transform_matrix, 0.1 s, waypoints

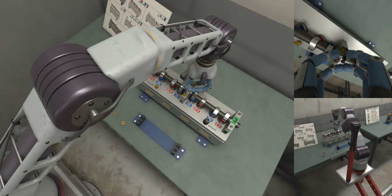R 915 -182 1058, -9 -7 -99, 58 -81 0, 10, tips 20 -12 131, 18 14 132, -18 5 129, -18 -5 129. Base. Camera 558 -249 1639, 32 28 -91, 65 -76 -1
matrix: 0.806 0.585 -0.089 0.915 0.581 -0.811 -0.070 -0.182 -0.113 0.005 -0.994 1.058; gripper: 0.010; thumb: 0.020 -0.012 0.131; index: 0.018 0.014 0.132; middle: -0.018 0.005 0.129; ring: -0.018 -0.005 0.129
base: 0.000 0.000 0.000

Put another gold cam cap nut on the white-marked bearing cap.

matrix: 0.988 -0.103 -0.116 0.912 -0.102 -0.995 0.011 -0.169 -0.117 0.001 -0.993 1.056; gripper: 0.000; thumb: 0.019 0.010 0.112; index: 0.020 -0.021 0.100; middle: -0.018 -0.023 0.102; ring: -0.018 0.023 0.102
